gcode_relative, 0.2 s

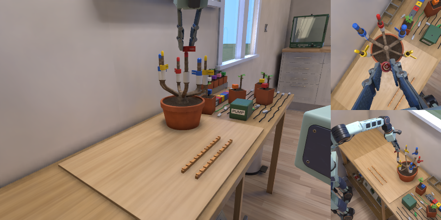R 612 30 351, 36 -10 -93, -26 -96 0, 25. Camera -50 416 376, 86 -38 -33, -42 -91 -4

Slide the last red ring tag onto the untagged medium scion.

G91 G1 X0.0 Y0.0 Z-16.8 A0.0 B0.0 C0.0 S22.0
